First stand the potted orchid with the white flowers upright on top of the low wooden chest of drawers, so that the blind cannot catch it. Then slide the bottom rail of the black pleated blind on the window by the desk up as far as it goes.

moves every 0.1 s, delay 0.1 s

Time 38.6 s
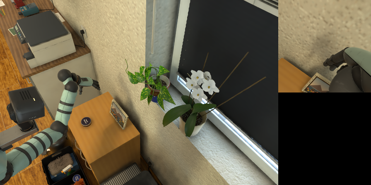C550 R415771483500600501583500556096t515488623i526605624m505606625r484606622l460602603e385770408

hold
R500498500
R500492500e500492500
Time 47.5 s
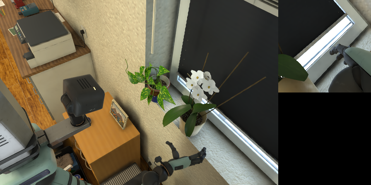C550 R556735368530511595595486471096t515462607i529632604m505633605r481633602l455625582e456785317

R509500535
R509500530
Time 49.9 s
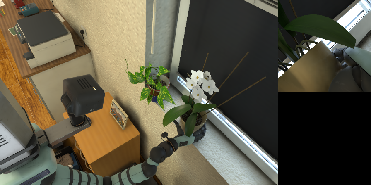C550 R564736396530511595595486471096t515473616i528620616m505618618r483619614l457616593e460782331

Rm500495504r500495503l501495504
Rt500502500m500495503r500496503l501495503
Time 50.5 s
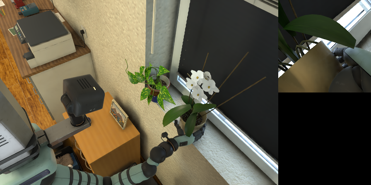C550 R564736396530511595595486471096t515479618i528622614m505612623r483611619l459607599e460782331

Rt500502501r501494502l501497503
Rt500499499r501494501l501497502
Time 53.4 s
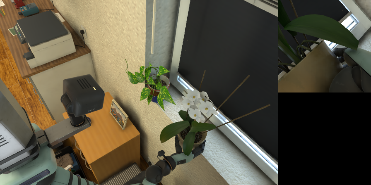C550 R557732370531510594594487470096t513492624i527618615m505612622r484608620l460605601e458784318

R465519474500506499500t510544500m499482502r498501500
R466529487500504500500m499483502r498501499
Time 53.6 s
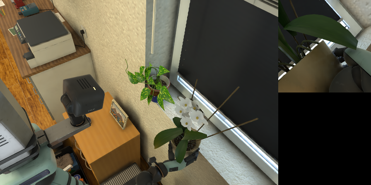C550 R549735362536510593593487465096t514492624i527618615m505612622r484607621l460605601e449788315

R471537500m499483502r498502499
R475542510m499483502
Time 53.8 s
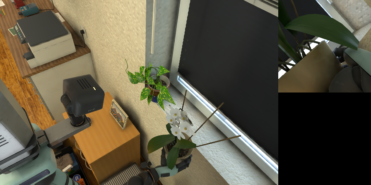C550 R541742359540510591591486462096t515492624i527619615m505612622r484608620l460605601e438793316

R477544514500499500500m499483502r500496501
R478543515500499500500m499483502
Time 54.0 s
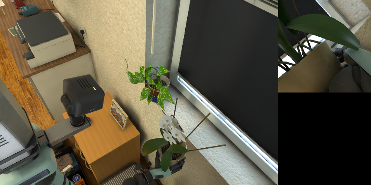C550 R535751361539510591591487462096t515492624i527619615m505612622r484609620l460605601e426796318

R479543515500499500500i498482506m499482502r500496501
R478542516500498500500m499482502r500504499
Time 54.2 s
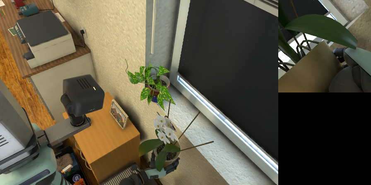C550 R531761364539510592592486463096t515492624i527619615m505612622r484607620l460605601e415798320

R476541516m499482502
R473537518500497500500m499482502r500498501
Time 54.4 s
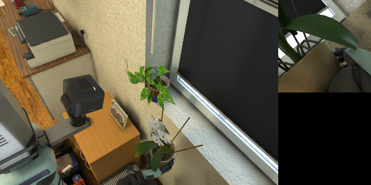C550 R526771368538510592592486464096t515492624i527619615m505612622r484607620l460605601e407798321

R468533520499495500500m498482502
R465526522499494500500m498482502
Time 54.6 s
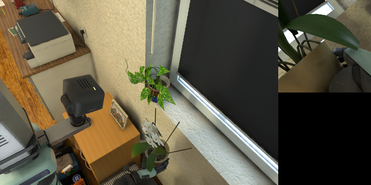C550 R520780372536510593593486466096t515492624i527619615m505612622r484609620l460605601e399798320

R462521524500492501500m498482503r500502499
R461517525500492501500m498482502r500504498
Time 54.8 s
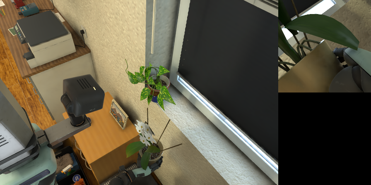C550 R512786377532511594594486470096t515492624i527619615m505612622r484607621l460605601e392797319

R460516525500491500500m498482502r500502499
R459516525500491500500m498482502r500496501
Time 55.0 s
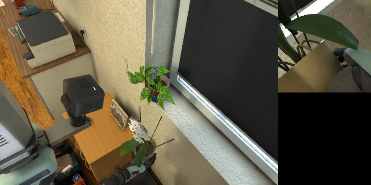C550 R503791382526511596596487475096t515492624i527619615m505612623r484609620l460605601e387796317

R461516525500491500500m498482502r500496501
R460516526500491500500m498482502r500496501
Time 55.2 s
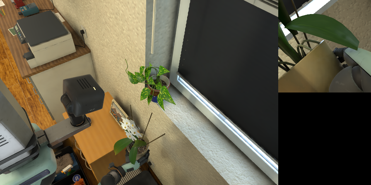C550 R494795388519510598597486482096t515492624i527619615m505612623r484609620l460605601e382794314

R460516525500491500500m498482502r500504499
R460516525499491501500m498482502
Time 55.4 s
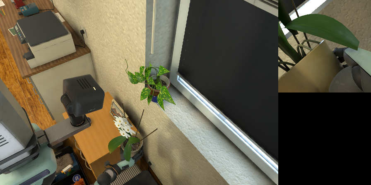C550 R485799394513510599598486489096t515492624i527619615m505612623r484607620l460605601e380793310

R461516525499491500500m498482502r500497501
R460515526500491500500i499483506m498482502
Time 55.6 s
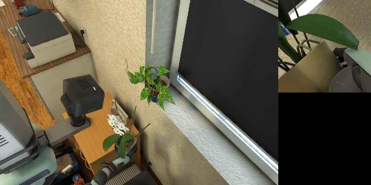C550 R476803400506511599599487495096t515492624i527619615m505612623r484610620l460605601e380792304

R460516526500491500500m498482502
R460516525500491500500t509544500m498482502r500504499
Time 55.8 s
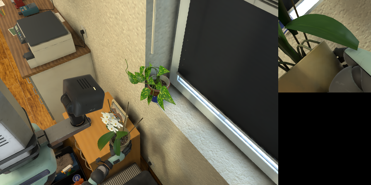C550 R467807406499510599599486502096t515492624i527619615m505612623r484607620l460605601e382792299

R461516525500492500500m498482502
R463515525499492500500m498482502
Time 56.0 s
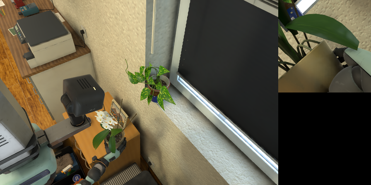C550 R458811411493510599599486509096t515492624i527619615m505612623r484607620l460605601e388792294

R467513523499492500500t508543500i499483506m498482502r500497501
R472513521500493500500i499483506m498482502r500495501
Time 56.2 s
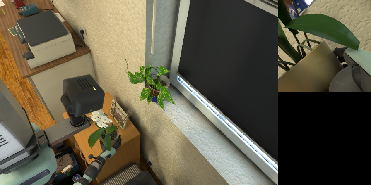C550 R450815417487511599598486515096t516492624i527619615m505612623r483610620l460605601e394793292

R477514520500494500500i499483506m498482502r500496501
R480513521500494500500i499483506m498482502r500499500
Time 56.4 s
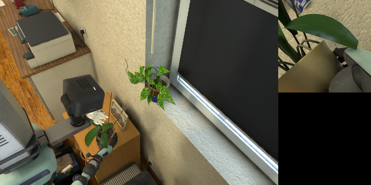C550 R443818422482510598597486520096t516492624i527619615m505612623r484607620l460605601e399794293

R481513520499494500500i499483506m498482502r500504499
R484515517499495500500i499483506m498482502
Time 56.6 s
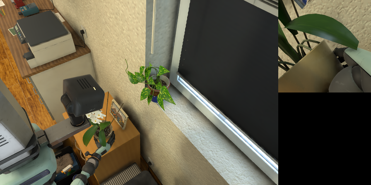C550 R438821426478510597596486524096t516492624i527619615m505612623r484607620l460605601e402795297

R489517512i499483506m498482502r500498501
R495516506500498500500i499483506m498482502
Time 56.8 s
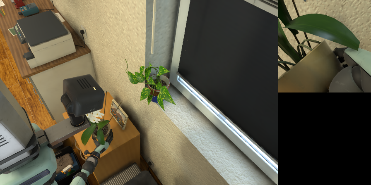C550 R435825430474510596595486528096t516492624i527619615m505612623r484610620l460605601e404796300

R498513502i499483506m498482502
R500508500i499483506m498481502r500502499
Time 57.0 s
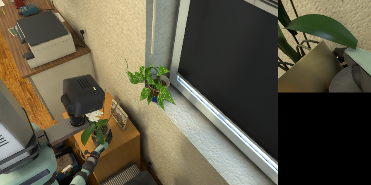C550 R433829432472510596595486529096t516492624i527619615m505612623r484607621l460605601e405796303

Rt507543500i499483506m498481502r500504498
Ri499483506m498482502r500502499
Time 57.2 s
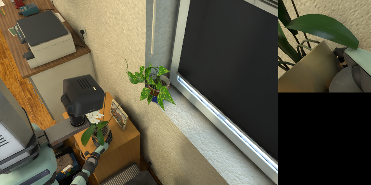C550 R433831432472510595595486529096t516492624i527619615m505612623r484607621l460605601e405797304

Ri499483506m498482502r500496501
Ri499483506m498482502
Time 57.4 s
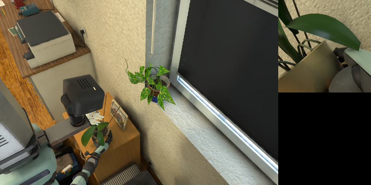C550 R433832432472510595595486529096t515492624i527619615m505612623r484610619l460605601e405797304

Ri499483506m498481503
Rt508543500i499483506m498481503r500504499
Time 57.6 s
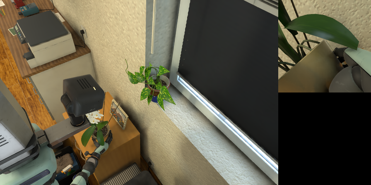C550 R433832432472510595595486529096t515492624i527619615m505612623r484607620l460605601e405797304

R500498502i499483506m498481502
Ri499483506m498481502r500498501
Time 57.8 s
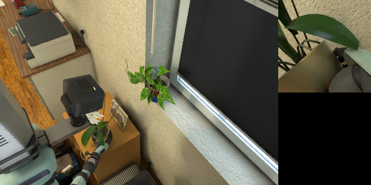C550 R433832432472510595595486529096t515492624i527619615m505612623r484607620l460605601e405797304

Ri499483506m498481502
Ri499483506m498481502r500496501
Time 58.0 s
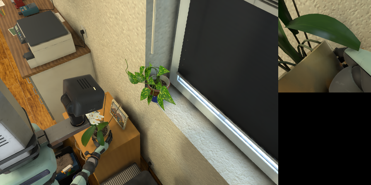C550 R433832432472510595595486529096t515492624i527619615m505612623r484610620l460605601e405797304

Ri499483506m498481502r500502499
Ri499483506m498481502r500504498
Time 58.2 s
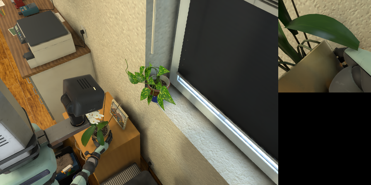C550 R433832432472510595595486529096t515492624i527619615m505612623r484607621l460605601e405797304

R500501500i499483506m498481502r500499500
R500503500i499484506m498481502r500496501
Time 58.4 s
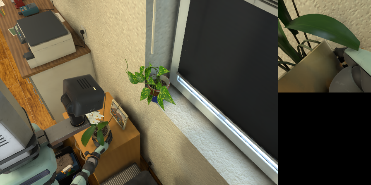C550 R433832432472510595595486529096t515492624i527619615m505612623r484609620l460605601e405797304

R500504501i499484506m498481502r500496501
R501503501i499483506m498481502r500497501
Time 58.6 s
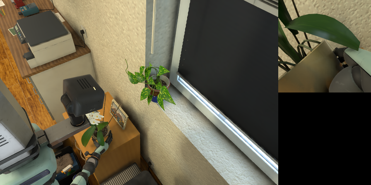C550 R433833432472510595595486529096t515492624i527619615m505612623r484607620l460605601e405797304

R501503501i499483506m498481502r500504499
R500504501i499484506m498481502
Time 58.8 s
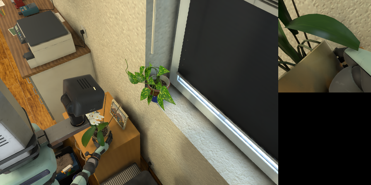C550 R433834432472510595595486529096t515492624i527619615m505612623r484607620l460605601e405797305

R500504501i499484506m498481502r500498501
R500504500i499484506m498481502
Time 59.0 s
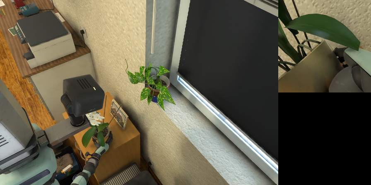C550 R433835432472510595595486529096t515492624i527619615m505612623r484609620l460605601e405797306

R500505499499501500500i499483506m498481502
R500498500500500500500i499483506m498481502r500504499
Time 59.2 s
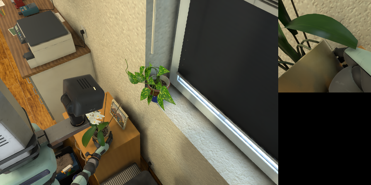C550 R433836432472510596595486529096t517492624i527619615m505612623r484607621l460605601e406797307

R500497499499500500500i500483506m498481502
Ri500484506m498481502r500502499
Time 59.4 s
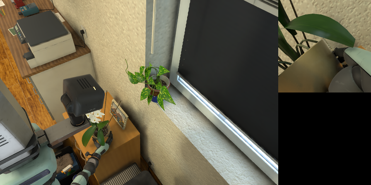C550 R433836433472510596595486529096t517492624i527619615m505612623r484607621l460605601e406797307

R500498500t506542500i500483506m498481502
Ri500483506m498481502r500498500
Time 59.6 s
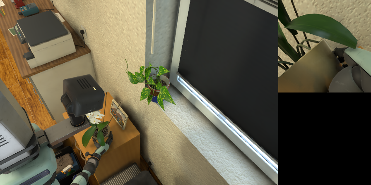C550 R433836432473511596595486529096t517492624i527619615m505612623r483610620l460605601e406797306

Ri500483506m498481502r500496501
R499500500t505536501i500486505m498484502
Rt502515503i500494503m499493502r500499500
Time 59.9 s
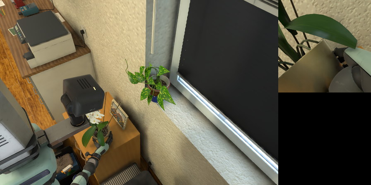C550 R433836432473511596595486529096t516492624i527619615m505612623r484608620l460605601e406797306

R500500500500500501500t500499500i500501500m500500501r500502499
Rm500501500r500503499
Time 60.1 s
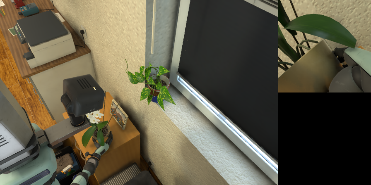C550 R433836432473511596595486529096t516492624i527619615m505612623r484607620l460605601e406797306

Rt501500499i500501499m500501499r500503499
R499500499t501500500r500503499l500502499
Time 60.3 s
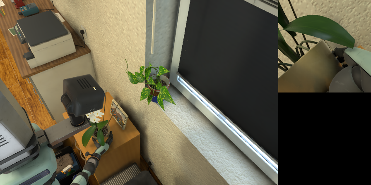C550 R433836432473510596595487529096t515490623i528621615m505614623r484609620l460605601e406797306

Rt501499499i500502498m500502498r500503498l499504497
Rt500491496i501506494m500507494r499508495l499504497
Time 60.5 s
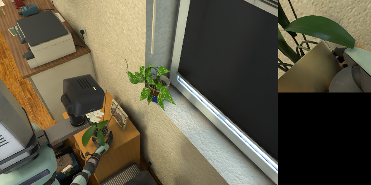C550 R433835432472510596595487529096t516490623i528621614m505615622r483610619l459606601e406797306

Rt499484493i501511489m500509491r499511492l498508493
Rt499480488i501510491m500512490l497511490
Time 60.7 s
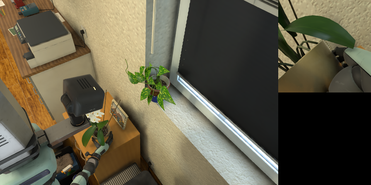C550 R433835432472510596595487529096t516488622i528623612m505617620r483613617l459608599e406797306

Rt499481488i501505496m500511491r499509493l497513487
Rt500486490i500501500m500510492r499512490
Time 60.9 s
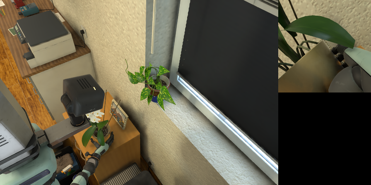C550 R433836432472510596595487529096t515477617i529631604m505623613r482621612l458614594e406797306

Rt500487490r499510492l499505493
Rr499507494l499503495
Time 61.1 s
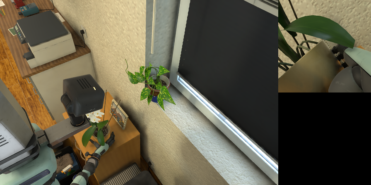C550 R433836432472510596595487529096t515466612i529632604m505630608r482626608l456622586e406797306

Rt500499498
hold
